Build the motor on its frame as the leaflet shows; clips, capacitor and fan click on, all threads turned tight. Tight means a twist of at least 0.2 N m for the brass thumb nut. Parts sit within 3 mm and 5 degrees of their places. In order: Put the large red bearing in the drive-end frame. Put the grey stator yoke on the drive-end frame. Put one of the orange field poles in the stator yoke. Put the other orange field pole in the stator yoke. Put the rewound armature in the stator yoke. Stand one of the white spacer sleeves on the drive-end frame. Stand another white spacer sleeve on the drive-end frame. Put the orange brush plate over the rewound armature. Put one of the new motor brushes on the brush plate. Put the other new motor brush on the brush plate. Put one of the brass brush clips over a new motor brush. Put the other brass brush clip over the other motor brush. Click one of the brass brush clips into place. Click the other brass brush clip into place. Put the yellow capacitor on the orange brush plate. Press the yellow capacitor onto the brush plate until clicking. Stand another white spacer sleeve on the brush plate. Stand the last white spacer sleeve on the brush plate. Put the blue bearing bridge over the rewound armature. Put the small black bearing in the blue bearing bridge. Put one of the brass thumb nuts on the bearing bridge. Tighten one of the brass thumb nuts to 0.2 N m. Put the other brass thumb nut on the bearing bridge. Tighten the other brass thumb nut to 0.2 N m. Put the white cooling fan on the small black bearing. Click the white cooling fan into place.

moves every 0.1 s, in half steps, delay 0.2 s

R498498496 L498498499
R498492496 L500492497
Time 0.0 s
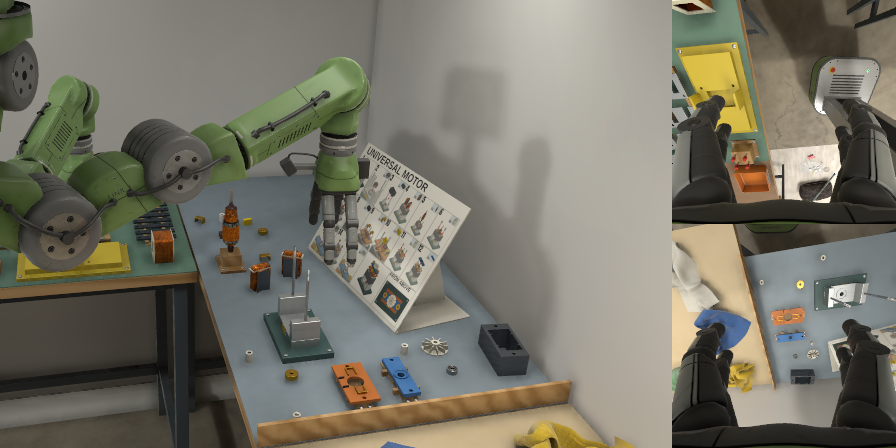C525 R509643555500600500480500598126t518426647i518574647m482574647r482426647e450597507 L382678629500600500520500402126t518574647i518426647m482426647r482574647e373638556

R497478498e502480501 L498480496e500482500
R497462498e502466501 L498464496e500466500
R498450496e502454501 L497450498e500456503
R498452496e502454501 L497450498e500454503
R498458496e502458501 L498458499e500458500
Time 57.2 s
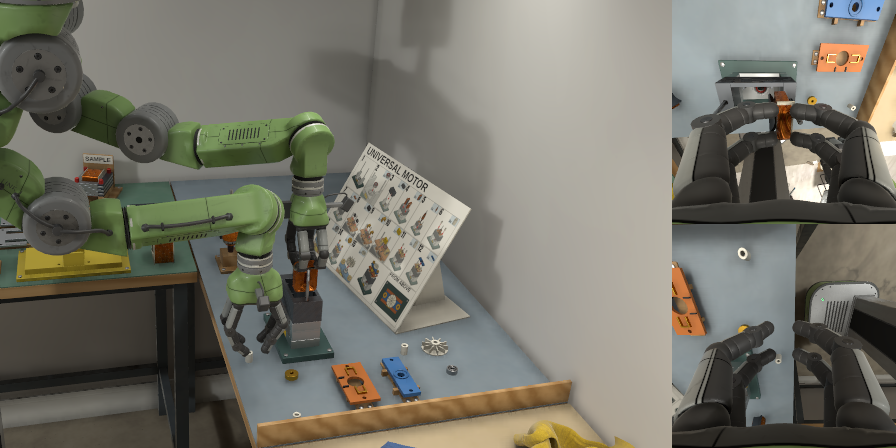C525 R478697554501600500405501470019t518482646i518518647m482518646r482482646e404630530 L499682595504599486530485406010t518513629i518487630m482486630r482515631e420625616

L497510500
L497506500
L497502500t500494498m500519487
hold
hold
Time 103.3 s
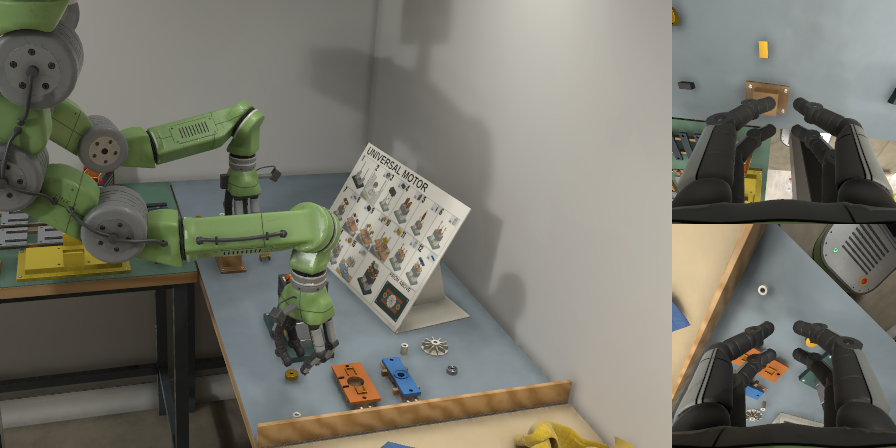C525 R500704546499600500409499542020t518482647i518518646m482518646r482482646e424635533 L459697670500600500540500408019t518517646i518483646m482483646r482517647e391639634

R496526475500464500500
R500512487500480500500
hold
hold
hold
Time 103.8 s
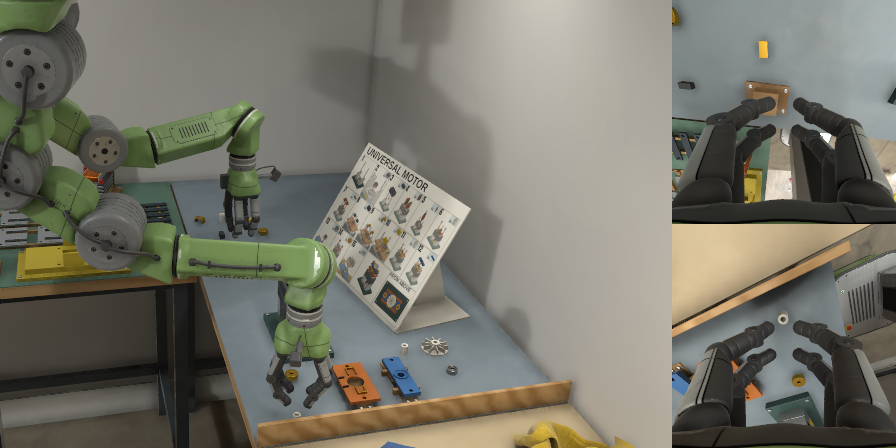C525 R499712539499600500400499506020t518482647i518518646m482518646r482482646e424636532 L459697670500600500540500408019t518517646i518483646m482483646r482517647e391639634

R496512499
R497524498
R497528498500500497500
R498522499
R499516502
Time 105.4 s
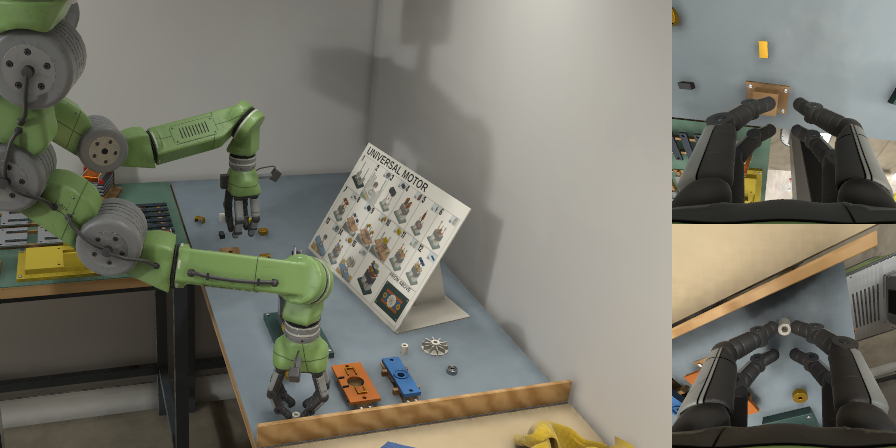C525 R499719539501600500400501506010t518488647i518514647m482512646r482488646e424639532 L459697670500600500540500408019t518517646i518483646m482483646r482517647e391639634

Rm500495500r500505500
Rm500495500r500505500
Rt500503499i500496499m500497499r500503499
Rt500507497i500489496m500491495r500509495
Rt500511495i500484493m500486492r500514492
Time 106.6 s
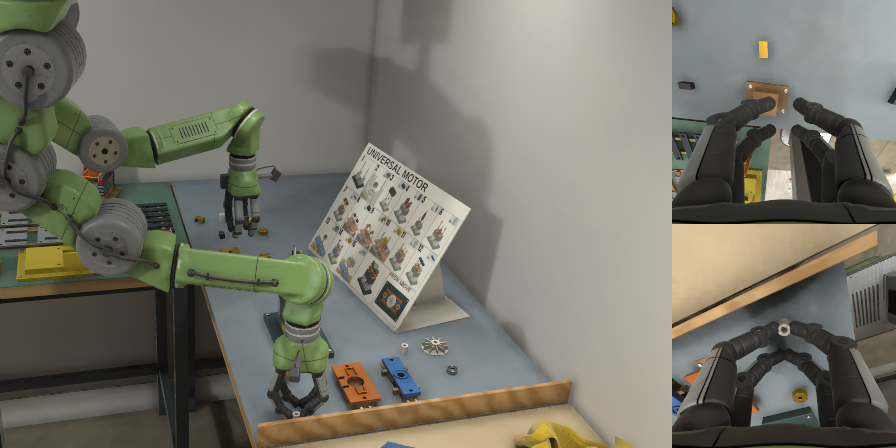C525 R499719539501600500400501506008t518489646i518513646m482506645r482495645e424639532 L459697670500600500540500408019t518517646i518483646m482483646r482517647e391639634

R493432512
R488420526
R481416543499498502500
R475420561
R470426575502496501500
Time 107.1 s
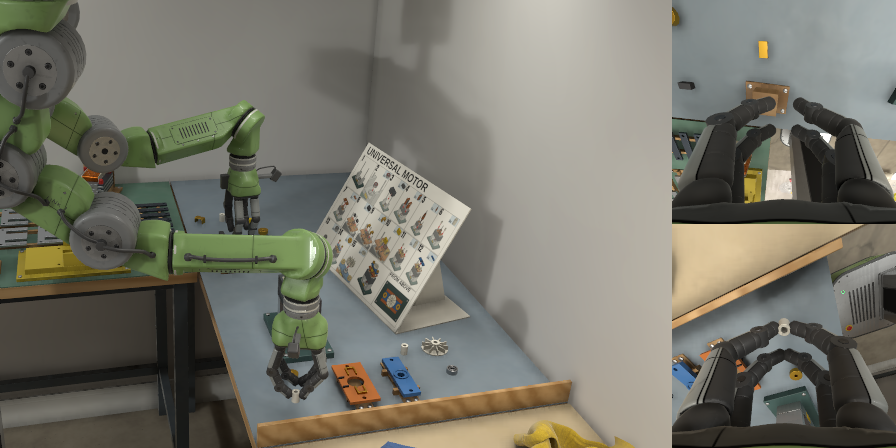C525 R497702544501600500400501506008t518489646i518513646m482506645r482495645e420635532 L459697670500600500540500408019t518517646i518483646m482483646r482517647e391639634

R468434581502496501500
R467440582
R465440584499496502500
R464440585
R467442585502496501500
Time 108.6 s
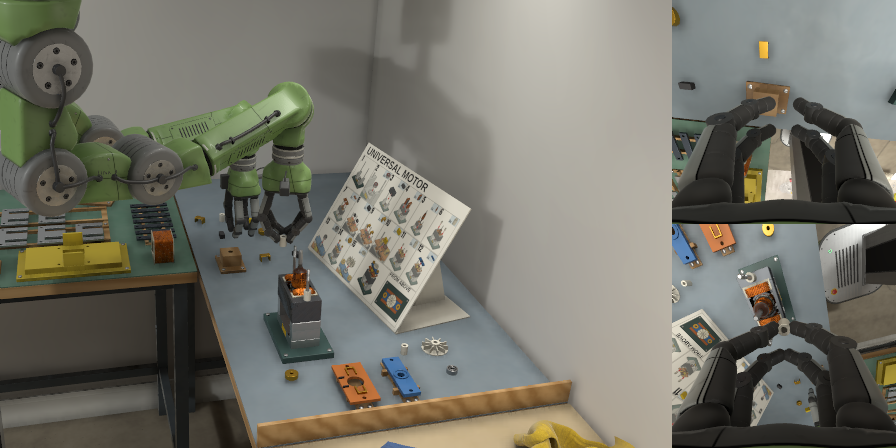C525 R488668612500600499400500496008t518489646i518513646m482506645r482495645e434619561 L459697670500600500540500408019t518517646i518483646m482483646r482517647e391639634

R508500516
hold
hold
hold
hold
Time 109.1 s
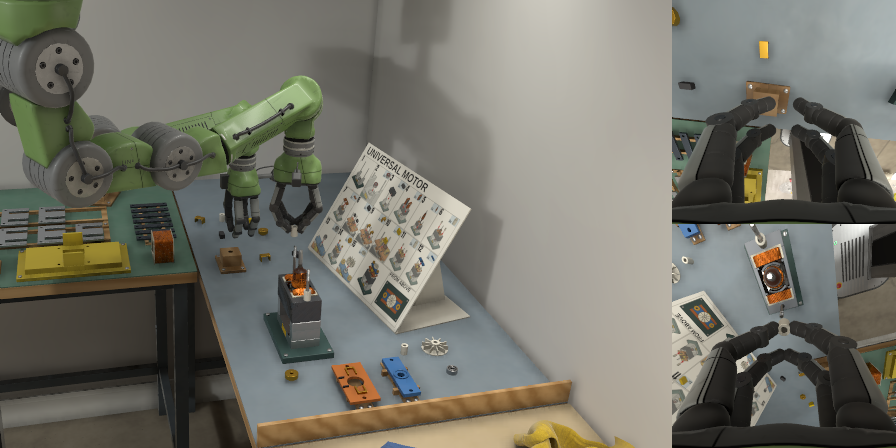C525 R491668619500600499400500496008t518489646i518513646m482506645r482495645e437617565 L459697670500600500540500408019t518517646i518483646m482483646r482517647e391639634

hold
R501500496
hold
hold
hold
R502510497
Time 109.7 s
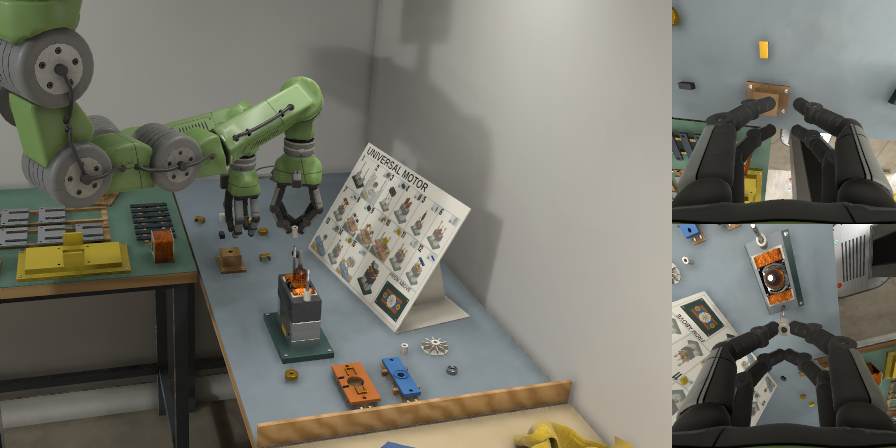C525 R492669619500600499400500496008t518489646i518513646m482506645r482495645e437618565 L459697670500600500540500408019t518517646i518483646m482483646r482517647e391639634

R504520498503500500500
R502522497
R500518497
R498516499
R497514498
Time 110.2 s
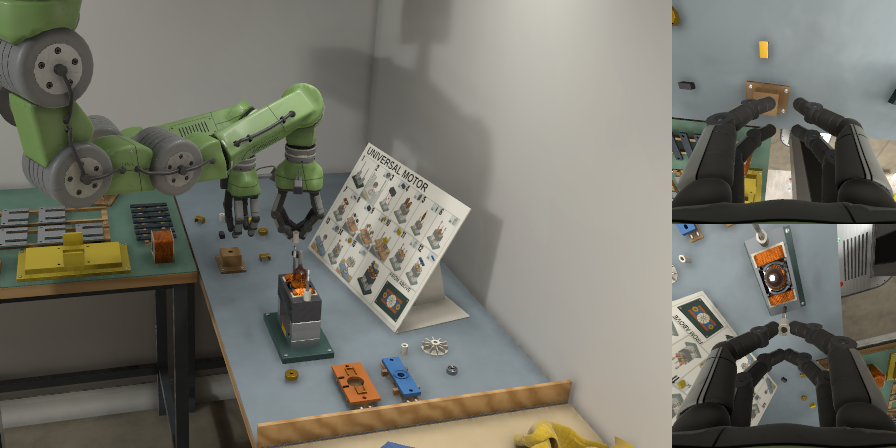C525 R492672619500600500400500496008t518489646i518513646m482506645r482495645e437620564 L459697670500600500540500408019t518517646i518483646m482483646r482517647e391639634

R497508498
hold
hold
hold
R500516497
R500534497
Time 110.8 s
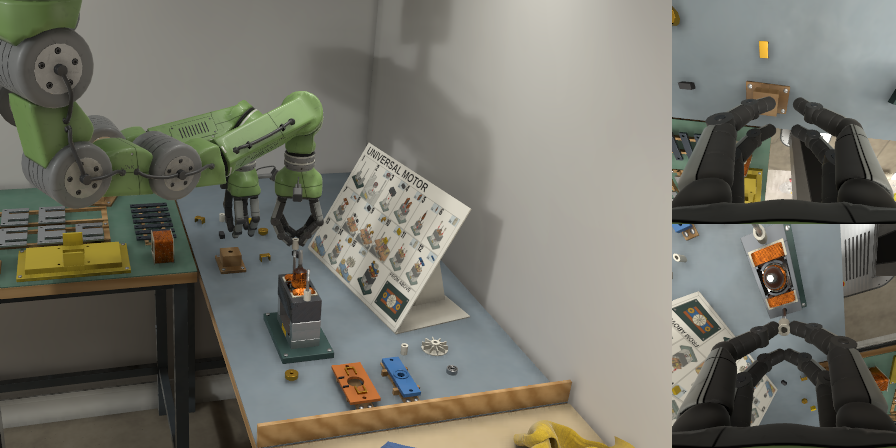C525 R492675619500600500400500496008t518489646i518513646m482506645r482495645e437621564 L459697670500600500540500408019t518517646i518483646m482483646r482517647e391639634

R500548497
R498552499
R497546498
R497532498
R500520497
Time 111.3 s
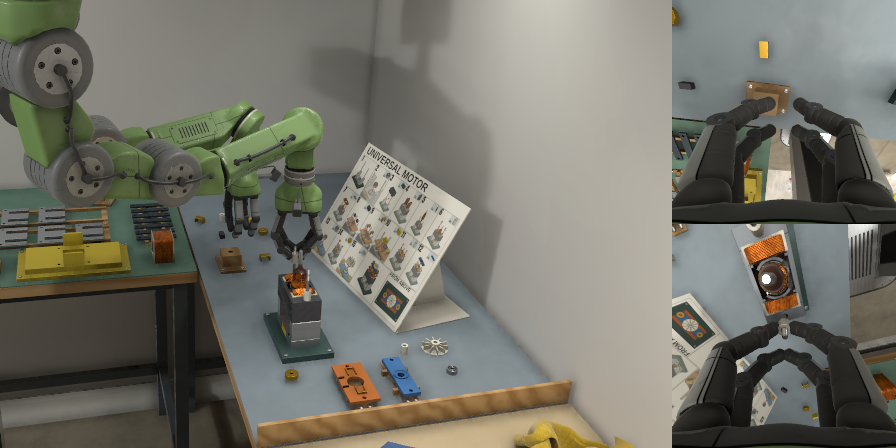C525 R492686619500600500400500496008t518489646i518513646m482506645r482495645e437626564 L459697670500600500540500408019t518517646i518483646m482483646r482517647e391639634

R500514497t500508497i500489496m500490495r500511495
Rt500503499i500496499m500496499r500504499
Rt500499500i500501500m500501500r500499500
Rt500499500i500501500m500501500r500499500
Rt500498500i500502500m500502500r500498500
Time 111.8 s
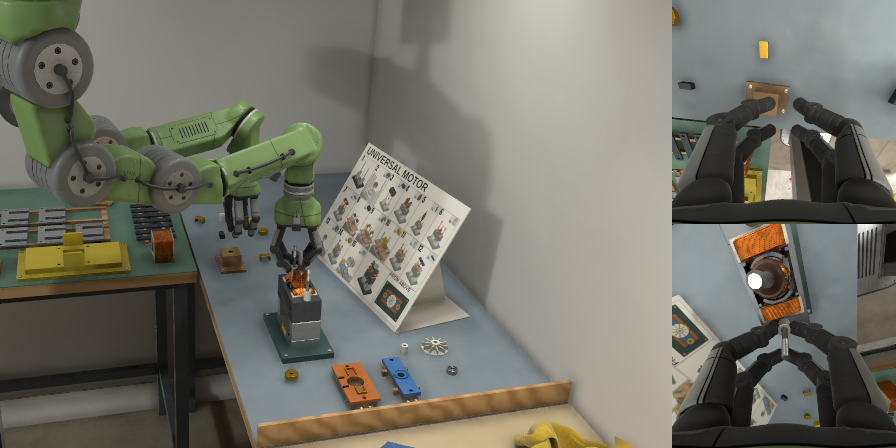C525 R492690619500600500400500496009t518488646i518513646m482506646r482494646e437627564 L459697670500600500540500408019t518517646i518483646m482483646r482517647e391639634

Rt500498500i500502500m500502500r500498500
Rt500495500i500505500m500506500r500494500
Rt500496500i500504500m500509500r500491500
Rt500498500i500502500
Rr500494500
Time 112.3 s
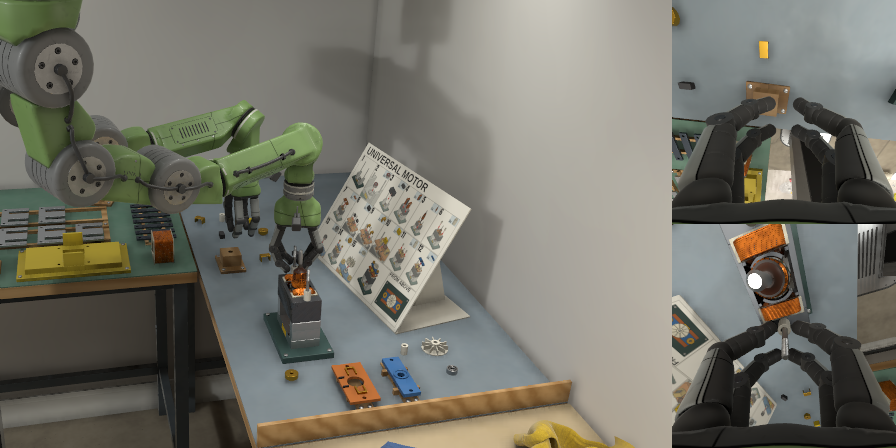C525 R492690619500600500400500496019t518483646i518518646m482513646r482488646e437627564 L459697670500600500540500408019t518517646i518483646m482483646r482517647e391639634

Ri500499500
hold
hold
R498478499m500501500
R498452499
R500426497e503490502 Le502490501
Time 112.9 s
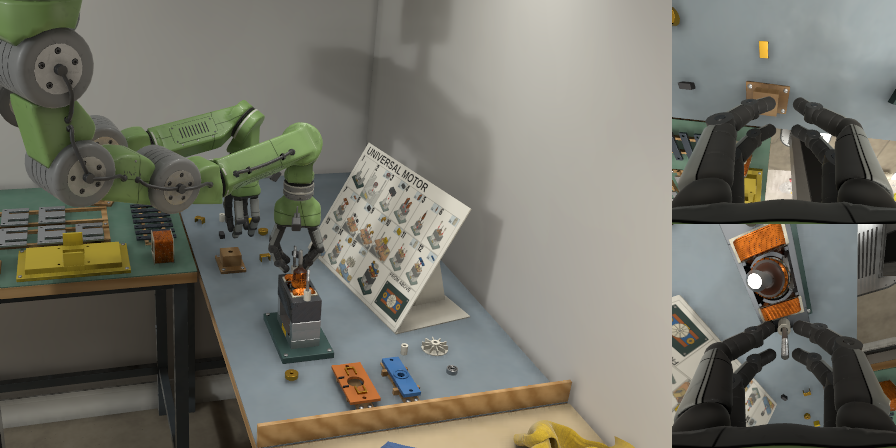C525 R492689619500600501400500496019t518482646i518518646m482517646r482482646e437626564 L459697670500600500540500408019t518517646i518483646m482483646r482517647e391639634

R498410496t500496500i500504500m500504500r500497500
R504398495499498502500t500490500i500509500m500509500r500491500
R516396489t500486500i500514500m500514500r500486500
R543416475499496502500t500483500i500517500m500517500r500483500
R570444459500492500500t500486500i500515500m500515500r500485500
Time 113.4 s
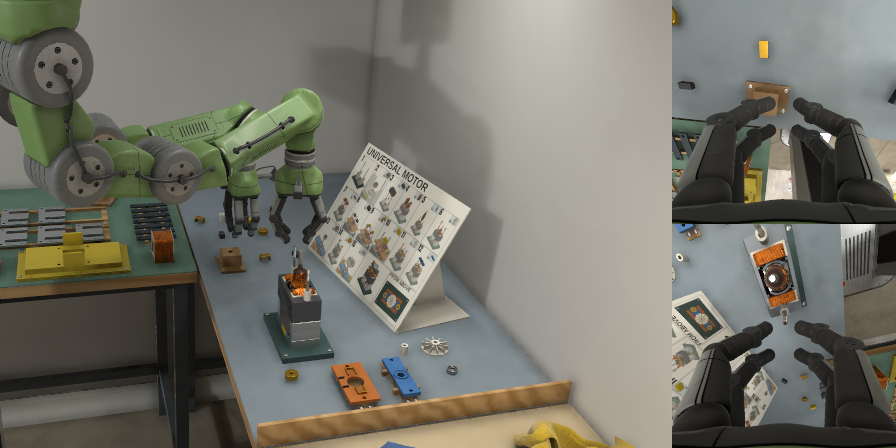C525 R493668618500600501400500495031t518476646i518523646m482523646r482477646e439619565 L459697670500600500540500408019t518517646i518483646m482483646r482517647e391637634

R585478446500490500500i500510500
R586504437500490500500
R571534431500490500500
R550554425500490500500
R530570425500490497500
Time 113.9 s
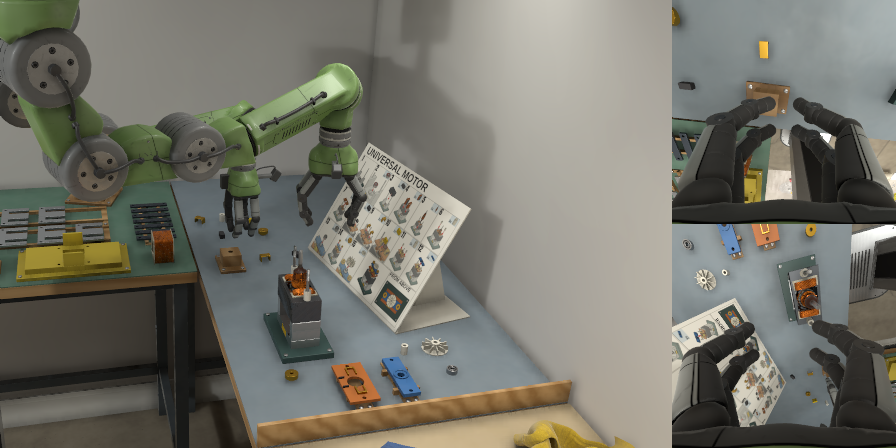C525 R512660606500600501401500487064t518460646i518540646m482540646r482460646e451612562 L459697670500600500540500408019t518517646i518483646m482483646r482517647e391637634

R519578427500492497500
R513582428500492497500
R511584428500492500500
R511586428500492500500
R511582428501494498500
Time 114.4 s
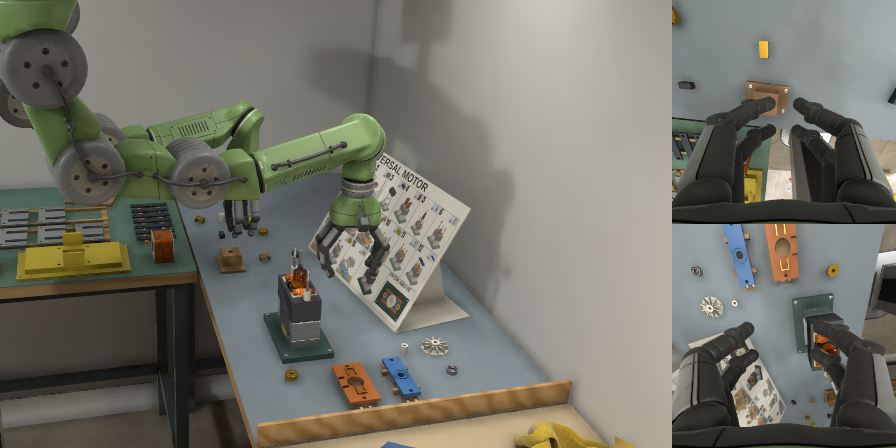C525 R520680587500600500402500479065t518459646i518540646m482540646r482460646e450623552 L459697670500600500540500408019t518517646i518483646m482483646r482517647e391637634

R511582428501494498500
R509582430500492497500
R508574436498492499500
R504566444500494500500
R505548459
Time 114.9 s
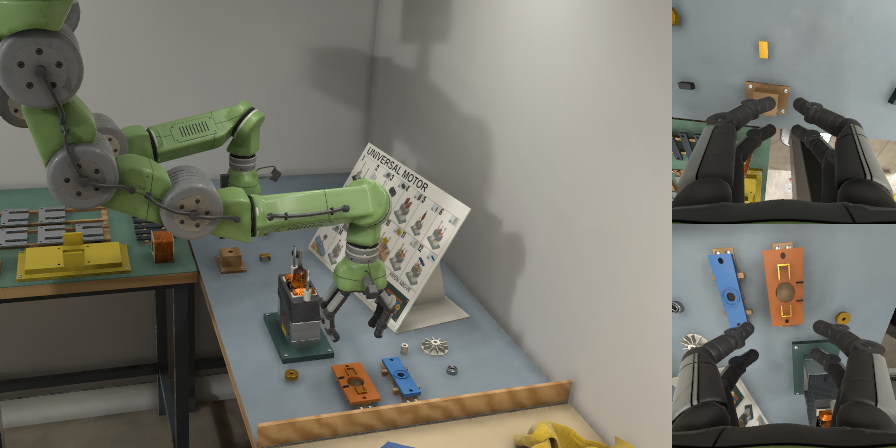C525 R523702569500600501404500472065t518459646i518541646m482540646r482460646e450630545 L459697670500600500540500408019t518517646i518483646m482483646r482517647e391637634

R503532472500498497500
R501514486
hold
hold
hold
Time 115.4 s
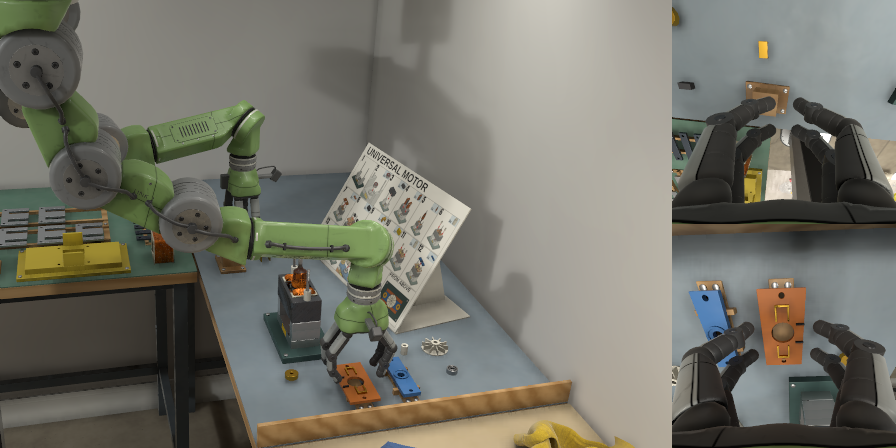C525 R525712561500600500405500470065t518459646i518541646m482540646r482460646e451632542 L459697670500600500540500408019t518517646i518483646m482483646r482517647e391637634

hold
hold
hold
R497498500
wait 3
R497512500
R499526502
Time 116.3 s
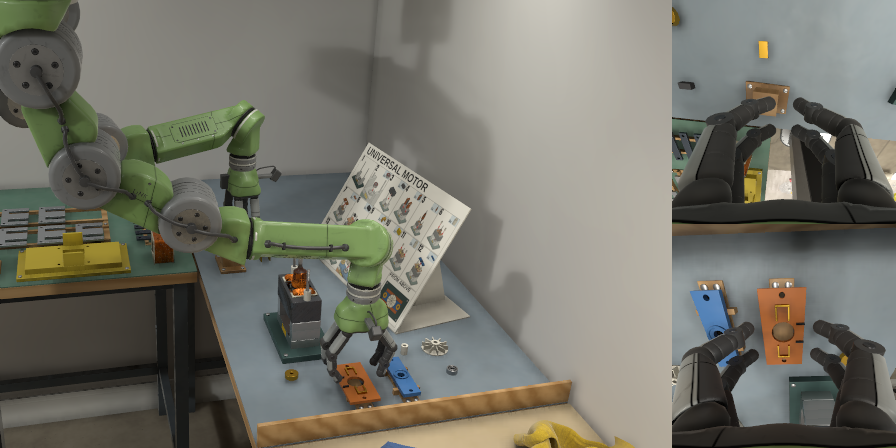C525 R524712561500600500405500470065t518459646i518541646m482540646r482460646e451632542 L459697670500600500540500408019t518517646i518483646m482483646r482517647e391637634

R499528502
R500522500500500500500
R498516499
R497512498
hold
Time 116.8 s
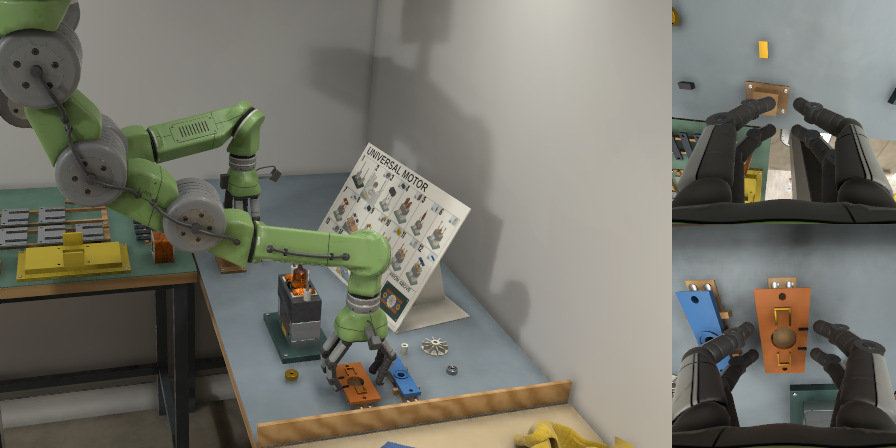C525 R525718562500600500405500470065t518459646i518541646m482540646r482460646e453632543 L459697670500600500540500408019t518517646i518483646m482483646r482517647e391637634

R498500499
hold
Rt500503500i500497500m500497500r500503500
Rt500505500i500495500m500495500r500505500
Rt500505500i500495500
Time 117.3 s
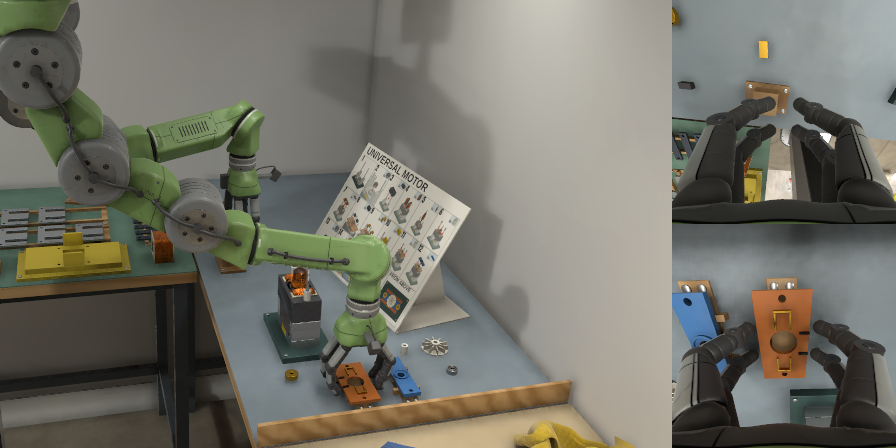C525 R525719562500600500405500470064t518460646i518540646m482540646r482460646e453632543 L459697670500600500540500408019t518517646i518483646m482483646r482517647e391637634

Rt500505500i500495500m500495500r500505500
Rt500505500i500495500m500495500r500505500
Rt500501500i500498500m500499500r500501500
Rt500506499i500491499m500491499r500509499
Rt500511498i500483497m500483497r500517497
Rt500515497i500478495m500478495r500521495
Rm500479495
hold
Ri500480495
hold
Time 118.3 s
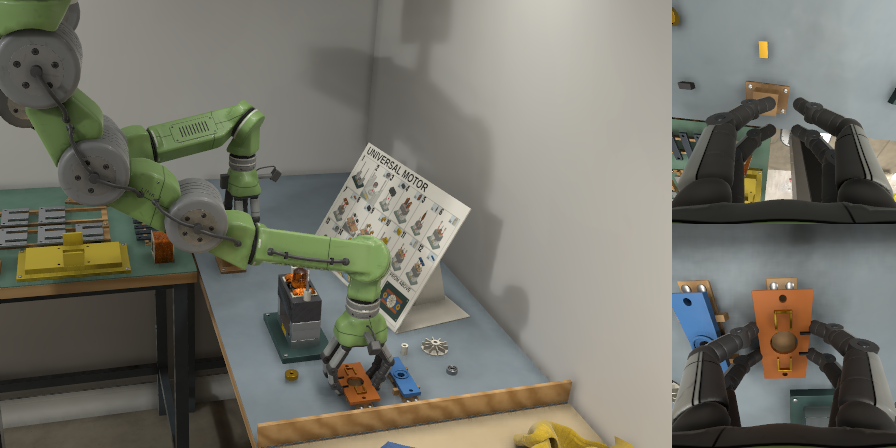C525 R525719562500600500405500470052t518466647i518534646m482534646r482466646e453632543 L459697670500600500540500408019t518517646i518483646m482483646r482517647e391637634

R498494499
R496478502
R495458504
R490434510
R485418517
R481406523
R478400526
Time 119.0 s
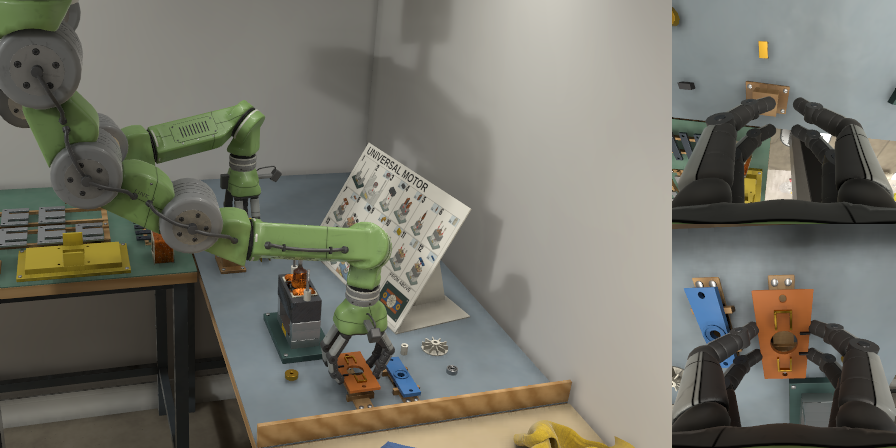C525 R523707564500600500405501470052t518466647i518534646m482534646r482466646e449632543 L459697670500600500540500408019t518517646i518483646m482483646r482517647e391637634

R480398527
R479400529
R475402534
R470408540
R462416551
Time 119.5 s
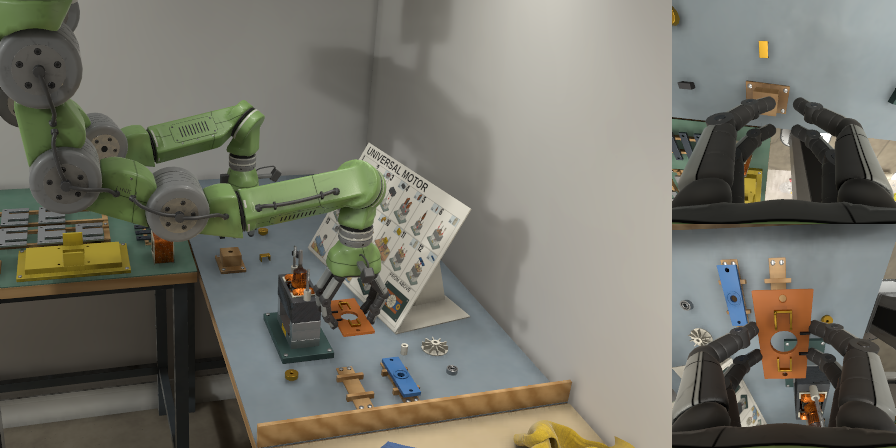C525 R518684570501600500405501470052t518466647i518534646m482534646r482466646e445626545 L459697670500600500540500408019t518517646i518483646m482483646r482517647e391637634

R455428561
R448446571
R442464579
R439484582
R441504580
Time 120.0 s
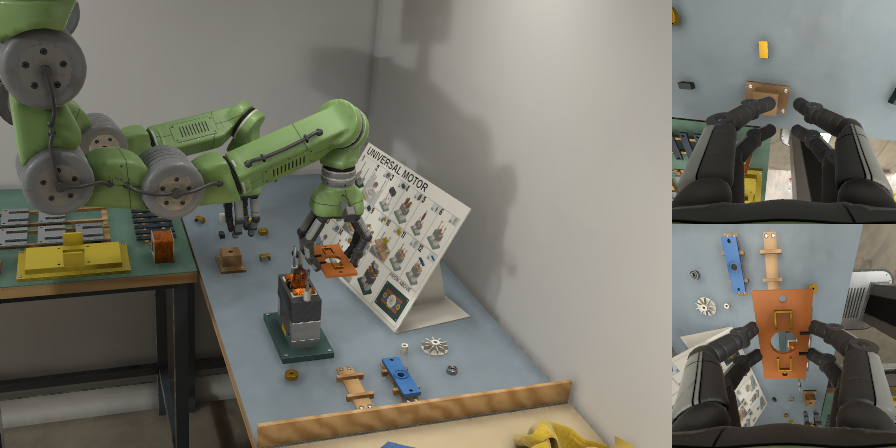C525 R507665586501600500405501470052t518466647i518534646m482534646r482466646e440621551 L459697670500600500540500408019t518517646i518483646m482483646r482517647e391637634

R452528562
R468544541
R483544520
R494534505
R500518497
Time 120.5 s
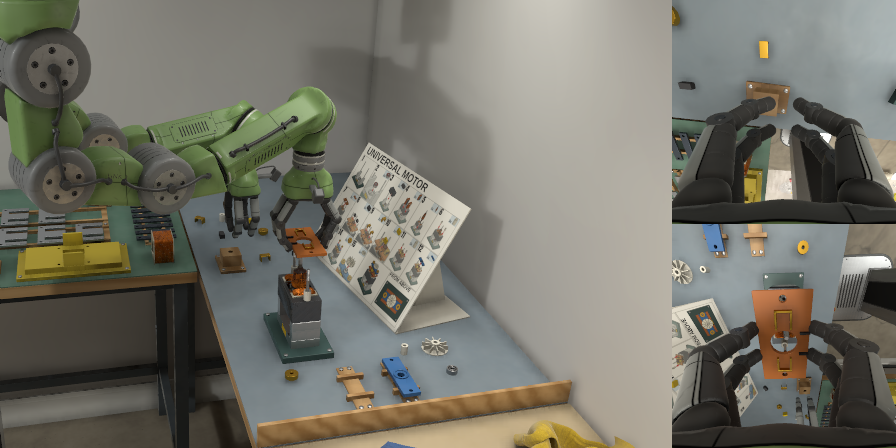C525 R496671602500600500405500470052t518466647i518534646m482534646r482466646e436625556 L459697670500600500540500408019t518517646i518483646m482483646r482517647e391637634

hold
hold
hold
hold
R500508497500498500500
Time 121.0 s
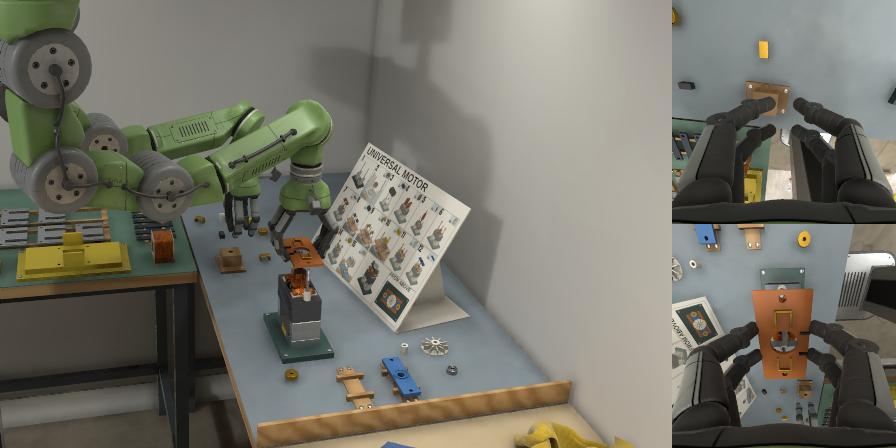C525 R496674603500600500405500470052t518466647i518534646m482534646r482466646e436627556 L459697670500600500540500408019t518517646i518483646m482483646r482517647e391637634

R501514496
R500516497
R501512498
hold
hold
hold
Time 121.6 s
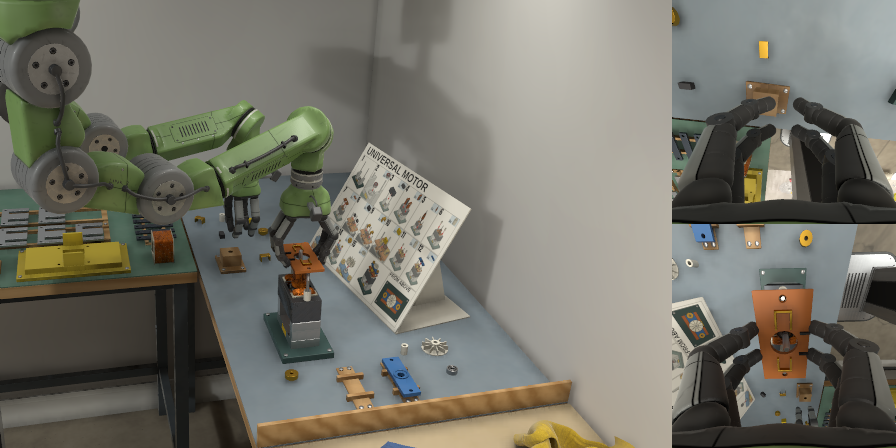C525 R496678602500600500405500469052t518466647i518534646m482534646r482466646e436628556 L459697670500600500540500408019t518517646i518483646m482483646r482517647e391637634

R497518498
R497536498
R498540499
R498534499
R497526498
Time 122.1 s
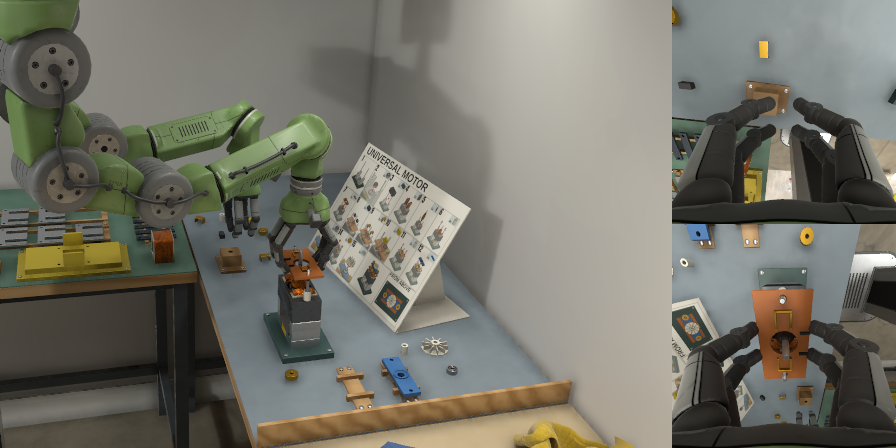C525 R496683602500600500405500469052t518466647i518534646m482534646r482466646e435631555 L459697670500600500540500408019t518517646i518483646m482483646r482517647e391637634

R497516498t500510498i500485497m500485497r500515497
R500506497t500504499i500495499m500495499r500505499
Rt500499500i500501500m500501500r500499500
R498500499t500499500i500501500m500501500r500499500
Rt500498500i500501500m500501500r500498500
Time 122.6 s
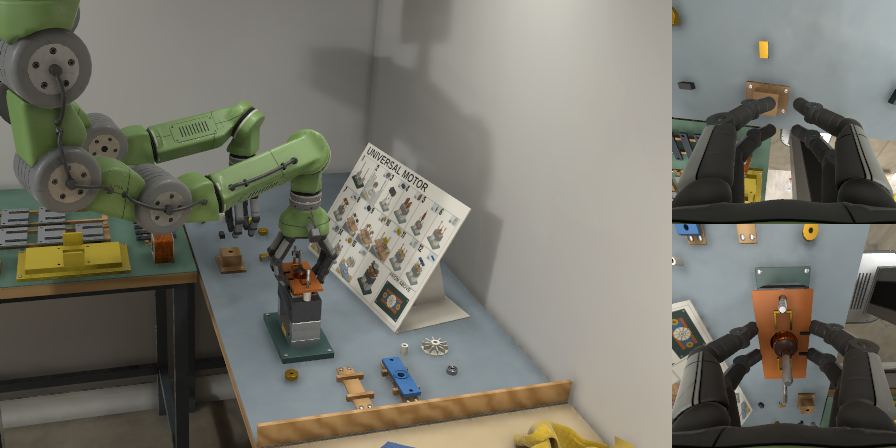C525 R496688602500600500405500469054t518465646i518535646m482535646r482465646e435632555 L459697670500600500540500408019t518517646i518483646m482483646r482517647e391637634

Rt500498500i500502500m500502500r500498500
Rt500496500i500504500m500504500r500496500
Rt500497500r500497500
Ri500502500m500502500
hold
hold
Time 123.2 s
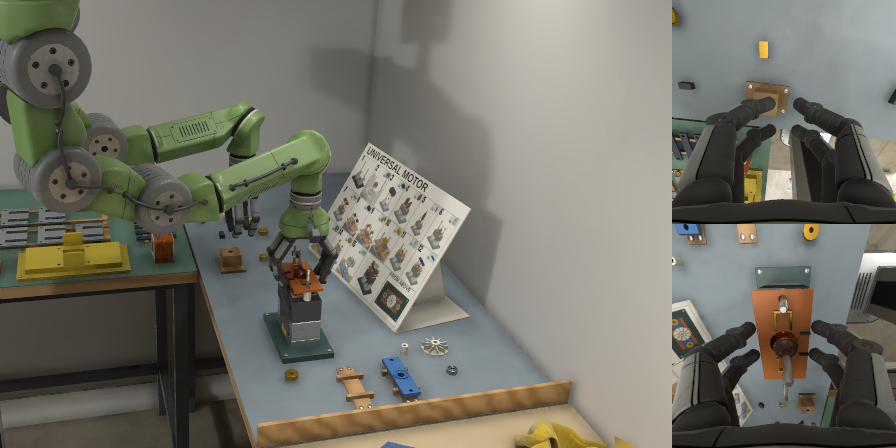C525 R496688602500600500405500469063t518460646i518540646m482540646r482460646e435632555 L459697670500600500540500408019t518517646i518483646m482483646r482517647e391637634

hold
R498478499 L492506514500482500500
R499456494 L486512532500462500500
R497438480 L479520552500442500500
R496430462t500503500i500497500m500497500r500503500 L475526564502426501500
R494434438t500508500i500492500m500492500r500508500e487470470 L469530572502416501500e507508515
R493446415t500512500i500488500m500488500r500512500 L469530576502412501500e507512530
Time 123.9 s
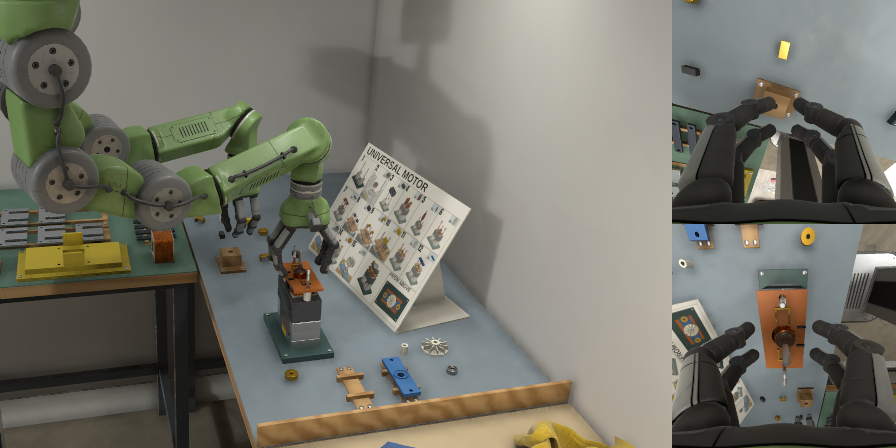C525 R496679600500600500405500469063t518460646i518540646m482540646r482460646e434629553 L456701679500600499567500426019t518517646i518483646m482483646r482517647e392639637

R492462400t500512500i500488500m500488500r500512500 L469530579503410500500e511512536
R491474394t500512500i500488500m500488500r500512500 L470532577503410500500e510508537
R491480394t500510500i500489500m500489500r500511500 L472528571503418500500
R491482394t500504499i500494499m500495499r500505499 L475524561502430501500
R492482392t500501500i500499500m500499500r500501500 L481518546500448500500
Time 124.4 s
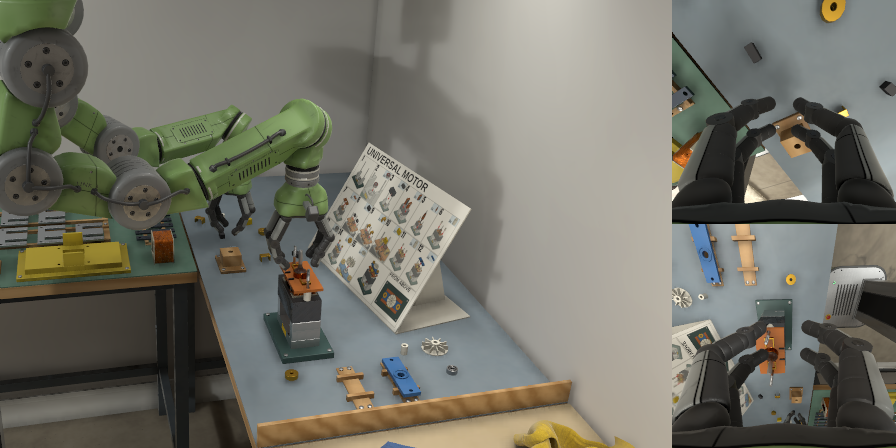C525 R494667574500600501405501469028t518479647i518523647m482523646r482477646e427625541 L448710701500600500600500503019t518517646i518483646m482483646r482517647e394641646

R491482391t500501500i500499500m500499500r500501500 L487512530501464498500
R491482391t500506499i500492498m500492498r500508498 L492504514503482500500
R491482391t500501500i500499500m500499500r500501500e483492475
R491482391t500502499i500497499m500497499r500503499e488500479
R491484391t500507498i500491497m500491497r500509497e493500480 L500498497500500500500
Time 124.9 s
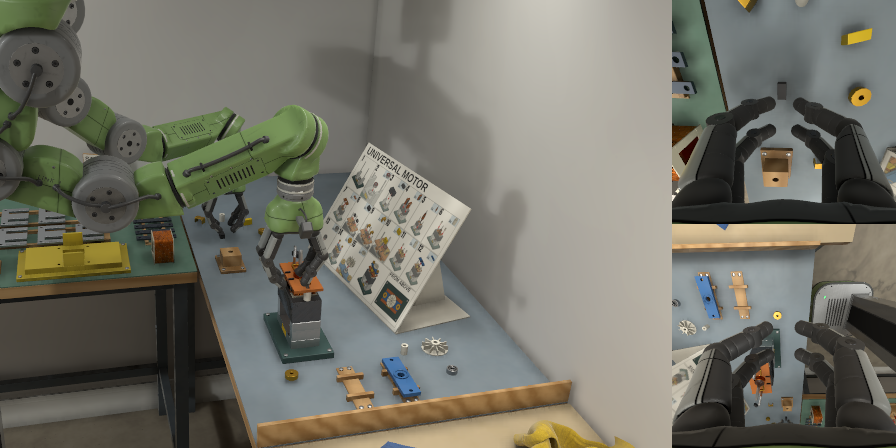C525 R492662550500600501405500469018t518483646i518517645m482517645r482483645e420622533 L445713709500600500595500532019t518517646i518483646m482483646r482517647e395641651

R491482394t500501500i500498500m500499500r500501500e494494481
R492482397t500505499i500493498m500493498r500507498e500492483
R492484407t500495502i500506503m500506503r500494503
R492486420i500506502
R494490438e507494488
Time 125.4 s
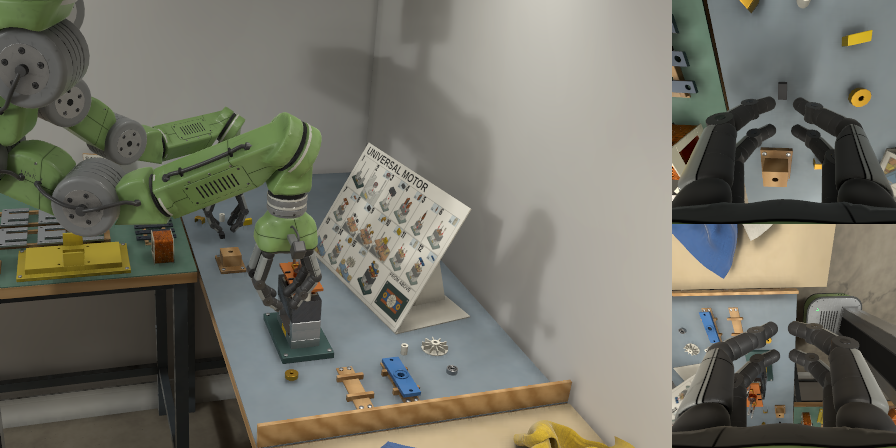C525 R490658523500600501405500469008t518487645i518511644m482512644r482488644e418621528 L445713708500600500595501532019t518517646i518483646m482483646r482517647e395641651

R495492456e506500492
R497496478
hold
R498500499 L498500499
hold
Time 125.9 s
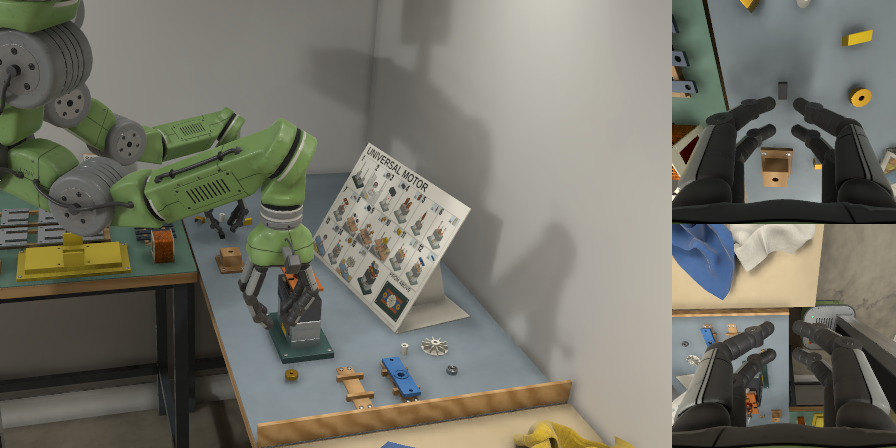C525 R490656511500600500405500469020t518482647i518518646m482518647r482482647e419620526 L445713708500600500595501532019t518517646i518483646m482483646r482517647e395641651

L497502498
L494512501
L493522502501498498500
L493524502
L496522502
